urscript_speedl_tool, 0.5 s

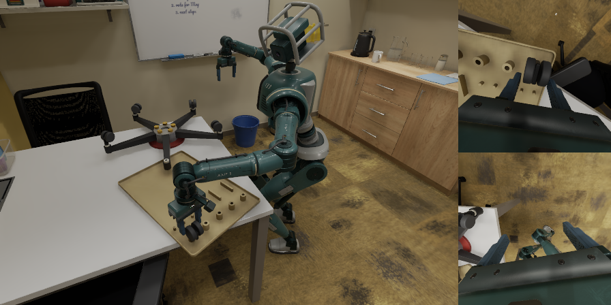R -21 501 1601, -1 100 0, 77 1 63, 110. L -131 652 549, -1 100 1, -70 0 -71, 54. Base. Camera 733, 0 56 83, 100 1 0

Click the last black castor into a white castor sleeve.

speedl(in_tool([0.000, 0.000, 0.000, 0.00, 0.00, 0.00]), a=5) # right
rq_move(0) # right
speedl(in_tool([0.000, 0.000, 0.032, 0.00, 0.00, 0.00]), a=5) # left
rq_move(131) # left
set_base([0.000, 0.000, 0.000])
